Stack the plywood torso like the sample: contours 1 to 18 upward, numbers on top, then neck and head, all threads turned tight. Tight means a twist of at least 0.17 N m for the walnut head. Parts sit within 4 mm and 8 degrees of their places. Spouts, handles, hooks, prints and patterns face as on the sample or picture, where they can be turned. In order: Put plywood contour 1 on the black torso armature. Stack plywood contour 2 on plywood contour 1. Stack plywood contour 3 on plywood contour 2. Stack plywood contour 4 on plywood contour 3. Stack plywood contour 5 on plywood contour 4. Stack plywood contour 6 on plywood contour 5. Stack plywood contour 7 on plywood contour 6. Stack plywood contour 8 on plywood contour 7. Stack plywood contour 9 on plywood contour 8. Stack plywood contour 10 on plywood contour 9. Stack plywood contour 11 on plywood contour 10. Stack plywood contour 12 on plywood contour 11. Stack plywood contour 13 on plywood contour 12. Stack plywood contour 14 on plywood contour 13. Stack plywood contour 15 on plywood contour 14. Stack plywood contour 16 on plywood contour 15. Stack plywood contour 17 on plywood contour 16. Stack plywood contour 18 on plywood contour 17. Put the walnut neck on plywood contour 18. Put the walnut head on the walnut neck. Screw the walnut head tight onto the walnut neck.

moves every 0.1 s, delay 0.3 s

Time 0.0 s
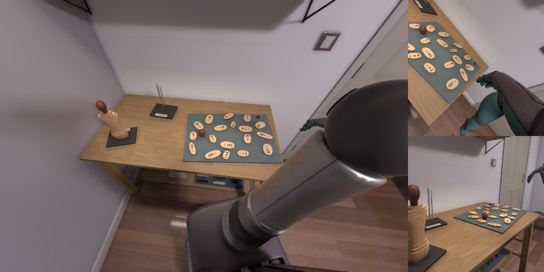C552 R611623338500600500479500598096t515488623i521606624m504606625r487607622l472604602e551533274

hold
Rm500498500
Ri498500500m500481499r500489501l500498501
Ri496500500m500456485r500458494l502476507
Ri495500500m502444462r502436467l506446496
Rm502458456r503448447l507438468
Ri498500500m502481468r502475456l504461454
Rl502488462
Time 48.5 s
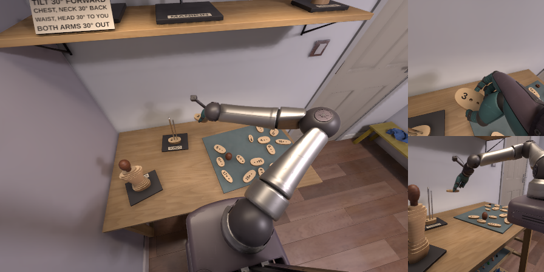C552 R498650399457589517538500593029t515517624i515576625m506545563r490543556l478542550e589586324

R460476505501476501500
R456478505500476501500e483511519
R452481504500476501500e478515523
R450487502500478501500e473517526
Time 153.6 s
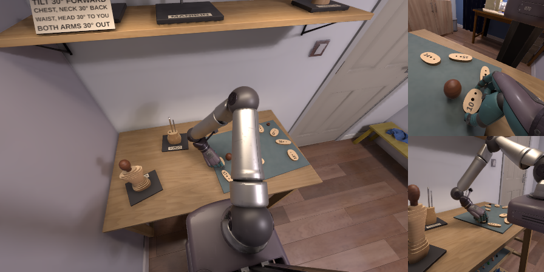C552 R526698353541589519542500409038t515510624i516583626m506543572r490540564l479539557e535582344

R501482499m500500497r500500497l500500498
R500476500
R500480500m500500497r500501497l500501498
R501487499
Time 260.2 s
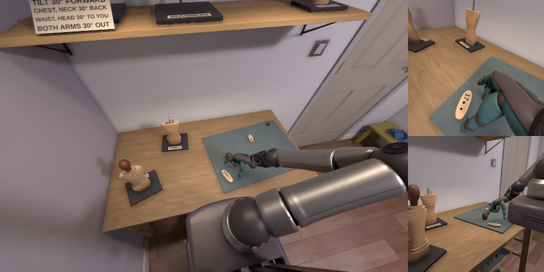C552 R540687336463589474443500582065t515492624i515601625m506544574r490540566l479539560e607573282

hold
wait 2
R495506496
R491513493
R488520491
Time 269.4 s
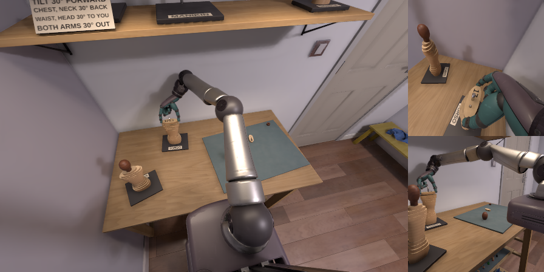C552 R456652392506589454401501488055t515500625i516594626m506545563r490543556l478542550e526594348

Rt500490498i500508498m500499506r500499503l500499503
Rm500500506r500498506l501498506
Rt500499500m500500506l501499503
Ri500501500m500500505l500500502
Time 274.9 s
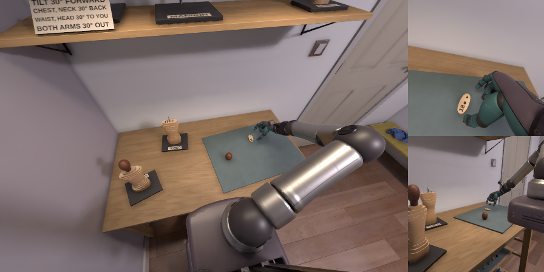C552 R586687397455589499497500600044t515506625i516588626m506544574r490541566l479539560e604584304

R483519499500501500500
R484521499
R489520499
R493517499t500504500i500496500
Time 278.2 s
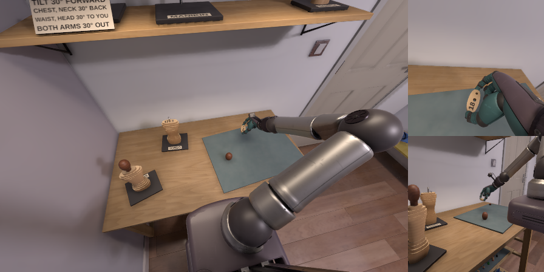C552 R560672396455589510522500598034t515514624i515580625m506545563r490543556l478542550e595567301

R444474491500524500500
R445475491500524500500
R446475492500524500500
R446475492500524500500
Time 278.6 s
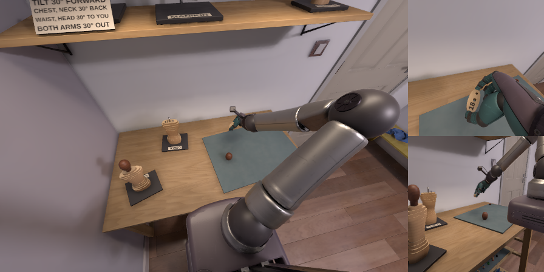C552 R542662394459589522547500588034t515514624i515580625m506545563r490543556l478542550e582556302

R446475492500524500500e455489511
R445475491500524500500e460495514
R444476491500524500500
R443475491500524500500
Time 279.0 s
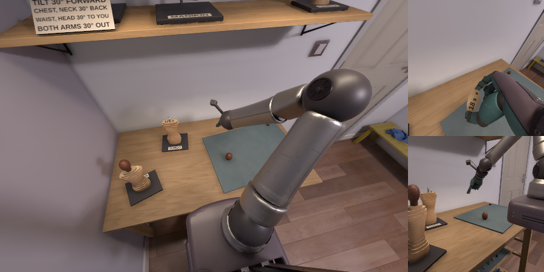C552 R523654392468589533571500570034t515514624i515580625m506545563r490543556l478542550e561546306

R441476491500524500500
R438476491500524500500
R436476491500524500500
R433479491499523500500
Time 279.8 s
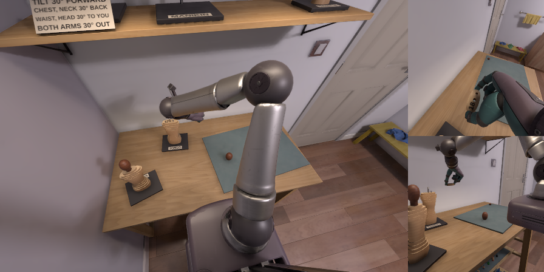C552 R484639388488589545597500525034t515514624i515580625m506545563r490543556l478542550e533552321

R468502499
R484501500
R493500500
hold
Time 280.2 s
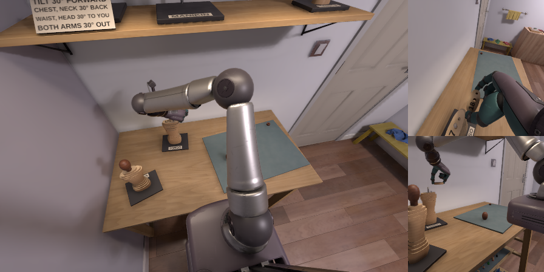C552 R470638387494589546599500513034t515514624i515580625m506545563r490543556l478542550e522558327

hold
hold
hold
hold
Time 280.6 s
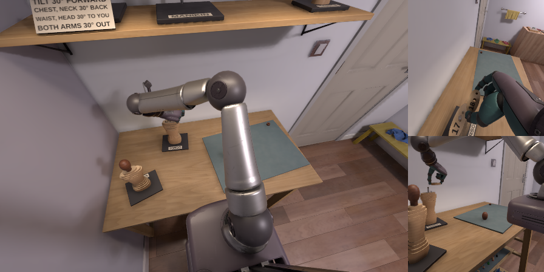C552 R466638387494589546599500512034t515514624i515580625m506545563r490543556l478542550e518560328

R502499499
R503499500
R504499500
hold
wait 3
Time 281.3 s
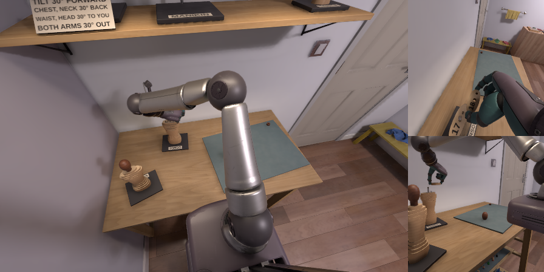C552 R467638388494589546599500512034t515514624i515580625m506545563r490543556l478542550e518560328

R496499501
R490499503
R483501505
R478502506
R478503507
R481503506
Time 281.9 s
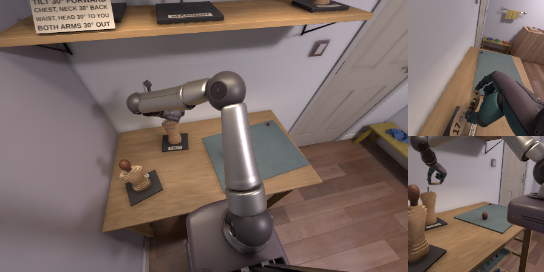C552 R465638388494589546599500512034t515514624i515580625m506545563r490543556l478542550e516562329

R487504504
R492504503501500501500
R497506501500500502500
R499507500500500503500
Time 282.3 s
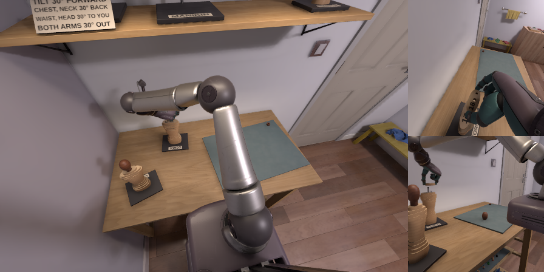C552 R458639390494589546599500512034t515514624i515580625m506545563r490543556l478542550e510566330

R501508500500500504500
R503508500500500504500
R503508500
R503509499
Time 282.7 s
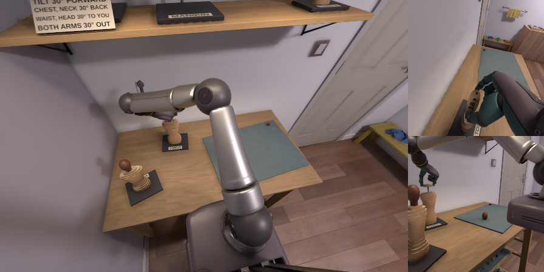C552 R456641391493589546599501512034t515514624i515580625m506545563r490543556l478542550e510567331

R501509499500500499500
R500510499500500496500
R499511499500500495500
R500511498t501514498i501487498
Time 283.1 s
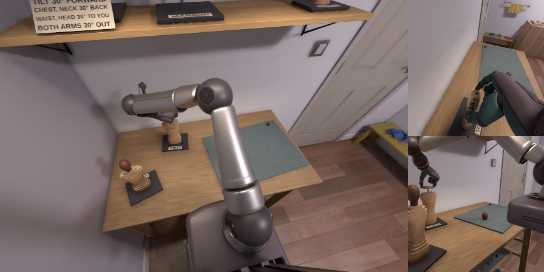C552 R457645391490588546599505512034t515513625i515580625m506545563r490543556l478542550e511568332

R500509499t500505500i500496500
R501506499t500499500i500501500
Rt500497500i500503500
Rt500495500i500505500
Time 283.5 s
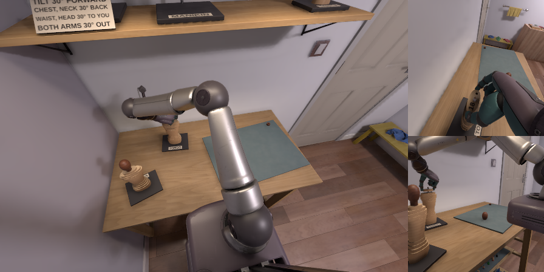C552 R456648391494589546599500512034t515513624i515580625m506545563r490543556l478542550e508570333

R501500499t500484500i500515500m500499505r500500503l500498504
Rt500487500i500512500m500498507r500499503l501497504
Rt500492500m500498508r500498507l500499504
Rm500500506r500499504l500500502
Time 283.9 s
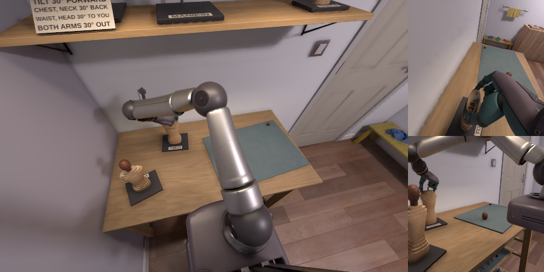C552 R456650391494589546599500512041t515509625i515585626m506545563r490543556l478542551e508571333

Rm500501504l500500502
Ri500499500r500500502
R502498498r500499504l501499504
R504495491t500506501i500493501r500499503l501499503
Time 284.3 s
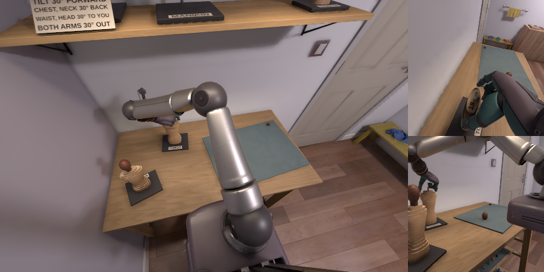C552 R456650391494589546599500512056t515498625i515596626m506543572r490541562l478540555e508571333

R507491482t500502500i500497500r500500502
R515487474501499500500t500499500i500502500m500500501r500500501l500500501e517482493
R526484470500497500500t500497499
R541485477500495500500
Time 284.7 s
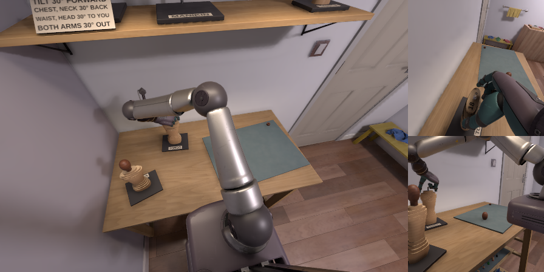C552 R457649390494589546599500512052t515501625i515592626m506544574r490540565l479539559e509569332

R554488486500494500500t500503499i500495499
R563494498500493500500t500511500i500490500
R568499506499492500500t500512500i500490500
R570504511499491500500t500512500i500488500
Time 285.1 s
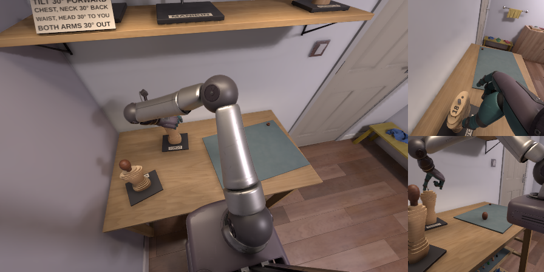C552 R465645382493588546599500516055t515499625i515595626m506544574r490540566l478539559e519560328

R571507514500490499500t500510500i500489500
R570509515500489500500t500510500i500489500
R570511516500489500500t500509500i500495500
R569512517500488500500t500499500e542491480
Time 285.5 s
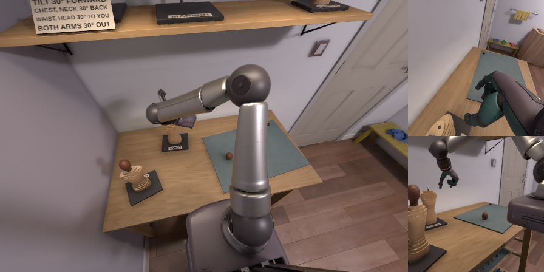C552 R483644384489589545597500524038t515511624i515583626m506544574r490540566l478539559e531554324

R569513518500488500500t501502499i501492499m500500499r500500499e541494482
R569514518500488500500t500502500i500497500m499500500r499500500
R569515518500488500500t501506499i501494499m500500499r500500499
R568515518500487500500t500502500i500501500m500500501r500500501
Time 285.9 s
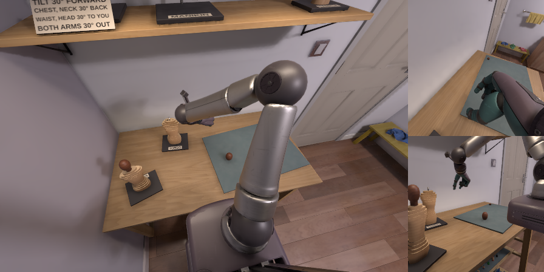C552 R504648389484589544594500535024t515520625i515574626m506544574r490540566l478539559e545549317

R568515518500487500500t500501500
R568515518500487499500e536508490
R568516518500487499500e537512492
R568516519500487500500e537515494
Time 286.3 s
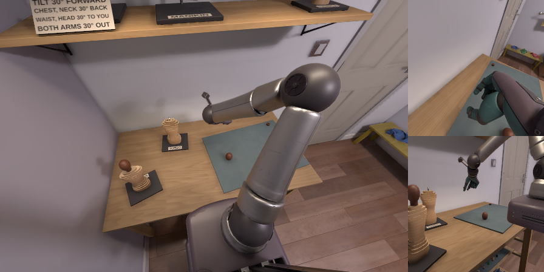C552 R528653396477589540587500549018t516523624i516569625m506543574r490540566l478539559e560548310

R568516519500487500500e536517495
R567516519500487500500e535518497
R567516519500488500500e532520500
R567516519500488500500
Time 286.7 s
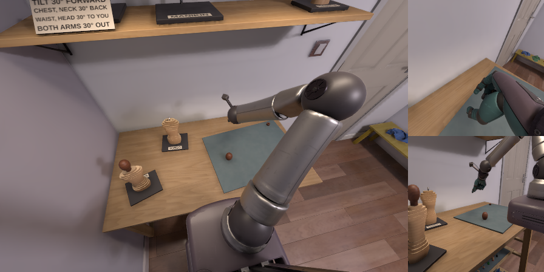C552 R549659403472589536579500562019t515523624i515570625m506543575r490540567l478539559e571552308

R567516519501488500500
R567516519501489500500
R566517519501489499500
R565517520500489499500
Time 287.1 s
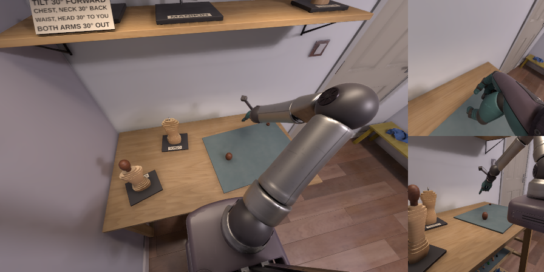C552 R570664409467589531569501572019t515523624i515570625m506543575r490540567l478539559e579558309

R565517520500489499500
R564519520500490500500
R564521520500491500500
R562525520500492500500
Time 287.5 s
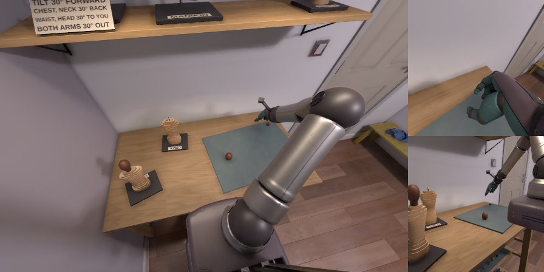C552 R589670415464589528561500579019t515523624i515570625m506543575r490540567l478539559e579563315

R557528519500493499500
R544529516501495499500
R530526512
R516519507
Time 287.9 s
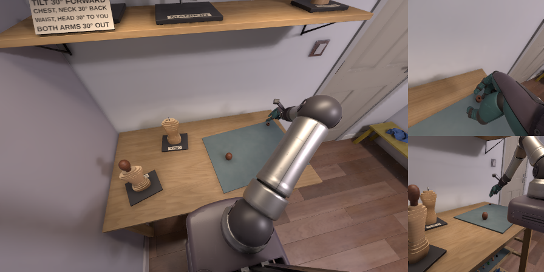C552 R609676421461589523552501585019t515523624i515570625m506543575r490540567l478539559e582577324

R507512504
hold
R500502500500500500500
hold
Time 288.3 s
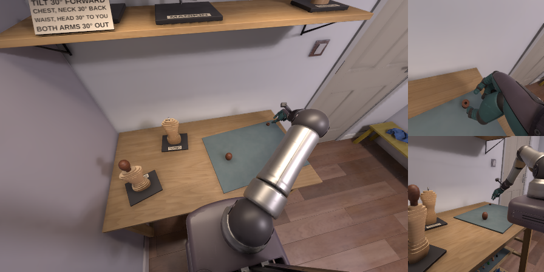C552 R622686426460589522548500588019t515523624i515570625m506543575r490540567l478539559e587594329

hold
hold
hold
hold
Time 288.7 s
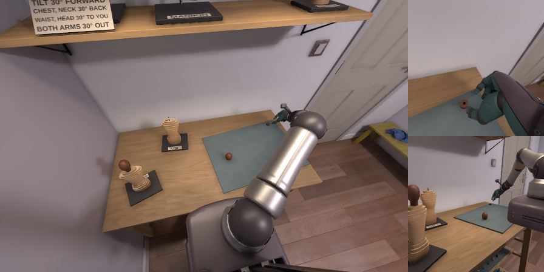C552 R622687427460589522548500588019t515523624i515570625m506543575r490540567l478539559e588595329

R498499499
R497498499
hold
hold
R499499499
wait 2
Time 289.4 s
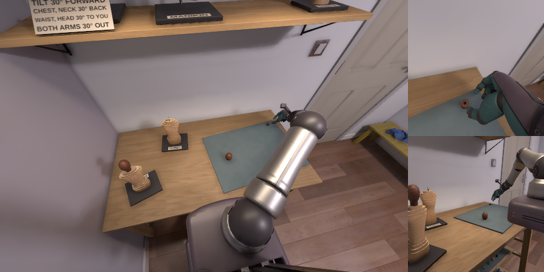C552 R621687427460589522548500588019t515523624i515570625m506543575r490540567l478539559e588595329

R495506501
R491513504
R488520506
R488521506
R490519504
R493517502t500505500i500495500
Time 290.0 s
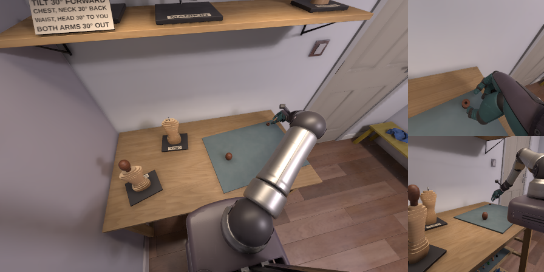C552 R620689427460589522548500588019t515523624i515570625m506543575r490540567l478539559e587596330

R496513500t499511500i500489500
R498510500t499511500i500489500
Rt500503499i500497499m500500499r500500499
Rt501505498i501495498m500500497r500500497l501500497
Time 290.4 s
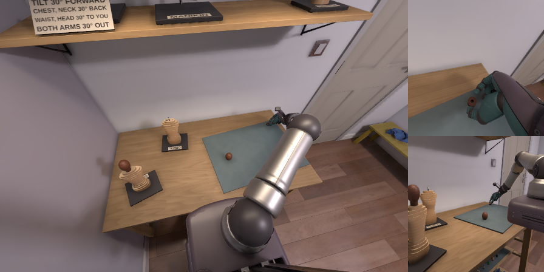C552 R617695429460589522548500588018t515524624i515570625m506543575r490540567l478539559e587600331

R499501499
Rt501507499i501493499m500500497r500500497
Rt500507499m500500497r500500497l500500498
R499499499m500500497r500500497l500500498
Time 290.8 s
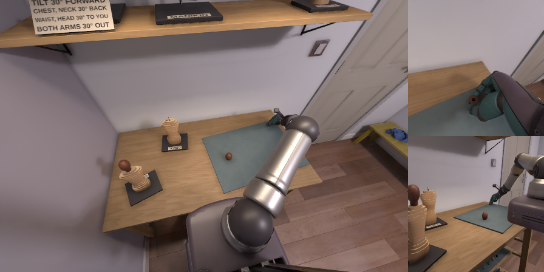C552 R617698429460589522548500587009t515530624i515563625m506544574r490540566l479539559e587602332

R499496499m500500497r500500497l500501498e496497502
R499491499m500500497l501501498
R499481499
R500475499m500500497r500501499l500501499
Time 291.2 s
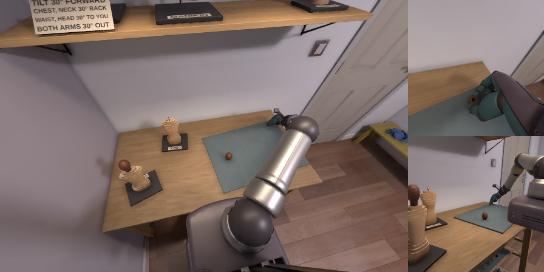C552 R617698429460589522548500588008t516530624i516563626m507544569r490540561l479539555e587602332

R500478499
hold
Rr500501499
hold
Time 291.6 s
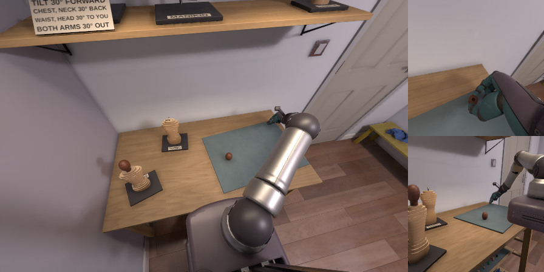C552 R617692429460589522548500588008t515530624i516563626m507544566r490540559l479541553e586598332

hold
hold
R496491498
R490483496
R476471494
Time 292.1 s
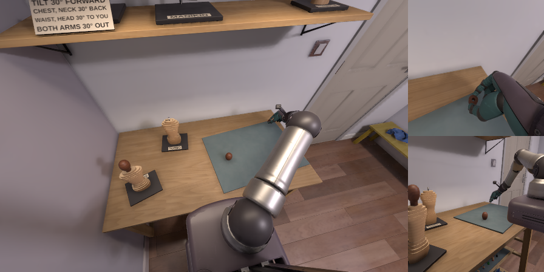C552 R617691429460589522548500588008t515530624i516563626m507544565r490541559l479541553e586597332

R462463490
R449460488
R441461486
R437464485
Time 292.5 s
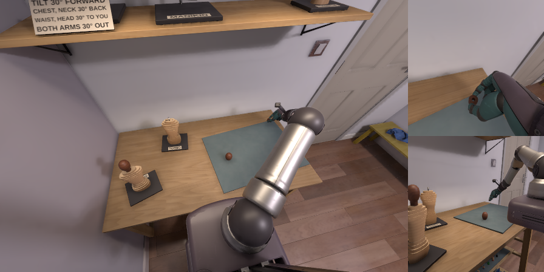C552 R613685428460589522548500587008t515530624i516563626m507544565r490541559l479541553e584592331

R435467484
R433469483
R433470483
R432471483e469464483
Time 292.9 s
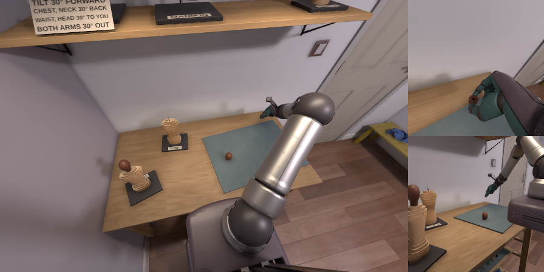C552 R595673424460589522549500587008t515530624i516563626m507544565r490541559l479541553e578574326

R432472483e467466484
R432473483e466469484
R432474483e463471485
R432474484e459472485
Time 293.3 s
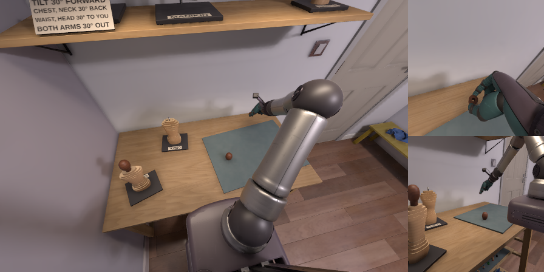C552 R571663419460589522549500587008t515530624i516563626m507544565r490541559l479541553e568558318

R432474484e452474485
R432474483e444475484
R432475483e436477483
R432475483
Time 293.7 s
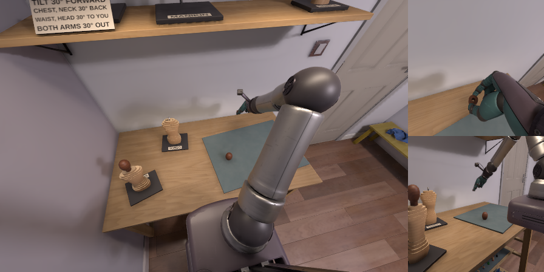C552 R550655414460589522548500588008t515530624i516563626m507544565r490541559l479541553e556549313

R432475484
R433475484e428489474
R433476484e432493471
R434478484e436497470
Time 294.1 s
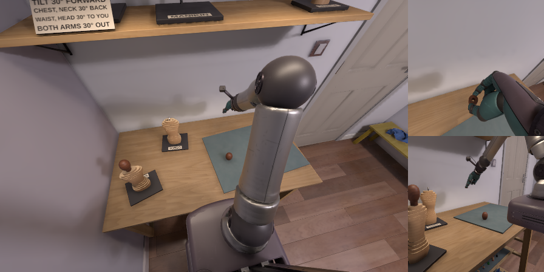C552 R531648410460589522548500588008t515530624i516563626m507544565r490541559l479541553e541543309

R434479484e437501468
R432481484501500500500e437505467
R430484483e437510465
R429488483
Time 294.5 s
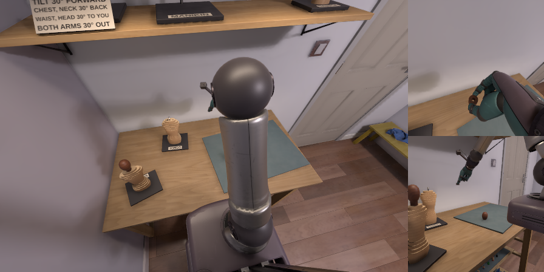C552 R510641405460589522548500588008t515530624i516563626m507544565r490541559l479541553e519540301

R428493483
R431498483
R436503483
R450504486
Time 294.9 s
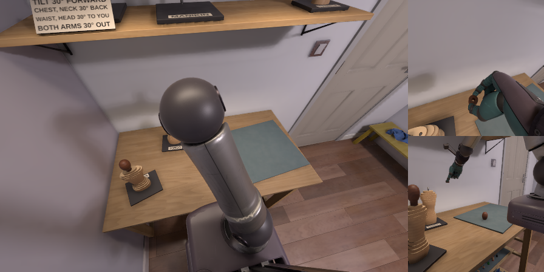C552 R485636400461589522548500588008t515530624i516563626m507544565r490541559l479541553e494544288

R465505489
R480503493
hold
hold
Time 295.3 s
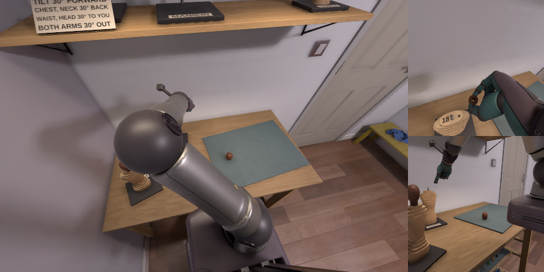C552 R469637396461589522548499588008t515530624i516563626m507544565r490541559l479541553e483550281

hold
hold
hold
hold
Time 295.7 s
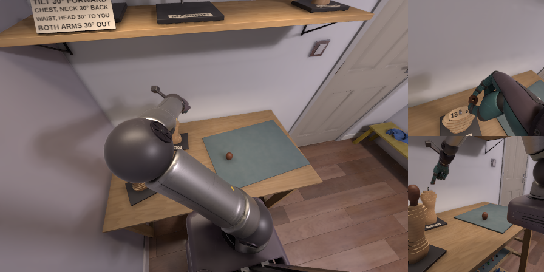C552 R465638394461589522548500588008t515530624i516563626m507544565r490541559l479541553e479552279

R502499500
R503499500
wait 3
R497500497
R492500495
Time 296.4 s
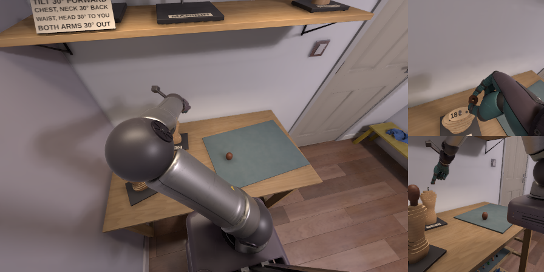C552 R465638395460589522548500588008t515530624i516563626m507544565r490541559l479541553e479552279

R487501493
R484501492
R484502492
R486503492
R489504494
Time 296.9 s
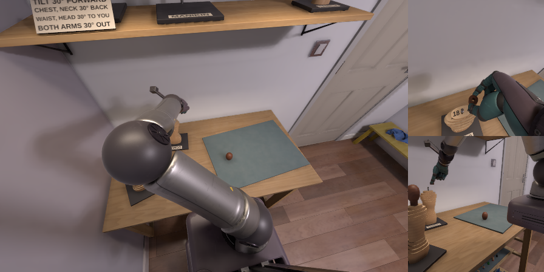C552 R463638394460589522548500588008t515530624i516563626m507544565r490541559l479541553e478553278

R494505496499500501500
R497506498498500501500
R500506499497500502500
R501507500497500502500
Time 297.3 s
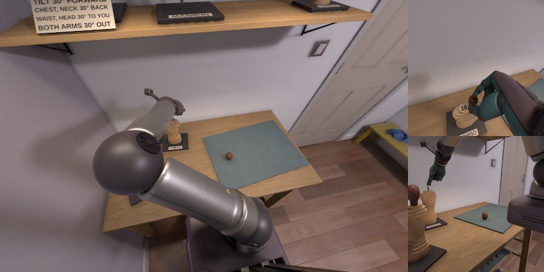C552 R458640391460589522548500588008t515530624i516563626m507544565r490541559l479541553e474556275

R502508501497500502500
R503509501
R502509500
R502508499501500500500
